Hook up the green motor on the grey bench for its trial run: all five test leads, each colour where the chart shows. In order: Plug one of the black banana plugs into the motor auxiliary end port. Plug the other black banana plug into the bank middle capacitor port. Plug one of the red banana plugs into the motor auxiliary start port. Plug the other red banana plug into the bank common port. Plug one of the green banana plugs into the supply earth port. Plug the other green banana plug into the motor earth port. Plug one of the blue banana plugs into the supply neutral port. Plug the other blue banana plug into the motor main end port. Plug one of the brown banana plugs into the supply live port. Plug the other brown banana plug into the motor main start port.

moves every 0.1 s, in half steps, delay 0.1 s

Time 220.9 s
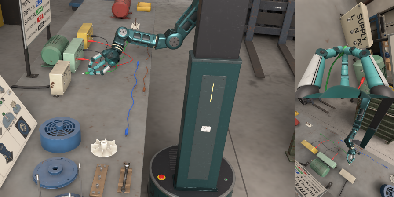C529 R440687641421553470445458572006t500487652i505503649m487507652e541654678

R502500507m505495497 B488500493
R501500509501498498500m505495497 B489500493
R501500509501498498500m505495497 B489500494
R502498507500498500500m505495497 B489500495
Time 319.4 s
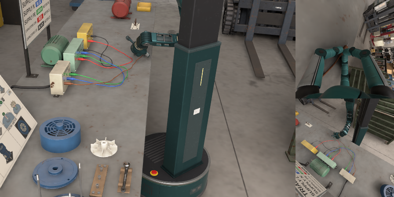C529 R505702749524553582591458501003t500486651i503502646m489507651e570663720

R488472501
R476456500t500508497i500500501m510494494
R464444497t500506498i502501502m508495496
R445438496500496500500t500504498i504502503m506496497
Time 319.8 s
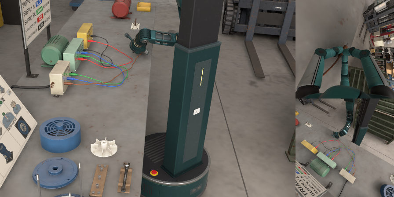C529 R501695749524553581591458501003t500486651i502501646m489507651e565665718

R429440495500490500500t500503498i505503503m504497498
R425452493500480500500m504497498
R428468491500470500500m504497498
R431480491496464501500m504497498
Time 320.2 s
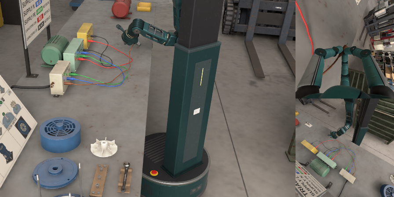C529 R486683747515553583590458511008t500485651i507504649m488507652e553667714

R431486491493462500500
R431492491493462500500t500505498i499500499m505496497
R431496487493462500500t500504499i500500501m504497498
R432498478492462498500t500505498i499500500m505496497
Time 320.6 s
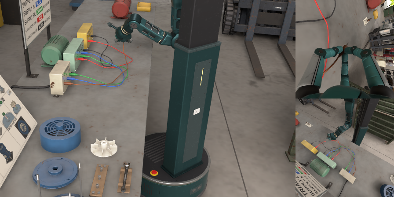C529 R472681745494557582584458534008t500485651i507504649m488507652e549667713

R435498469492464498500t500506497i498499499m506495496
R444500460492464498500t500504499i500500499m504496498
R451502453492462498500t500504498m505496497
R459504446494462499500t500506498i499500500m506495497
